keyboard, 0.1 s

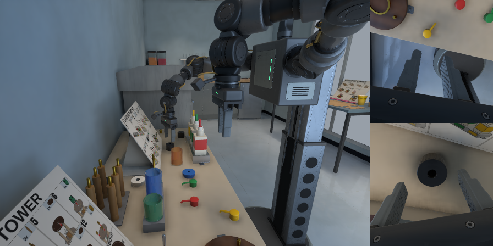R -91 409 1068, 0 100 0, -54 0 84, 70. L 109 183 529, 0 100 0, -14 0 99, 28. Base. Camera 486, 0 29 96, 100 1 0

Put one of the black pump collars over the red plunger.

R> d1 f4
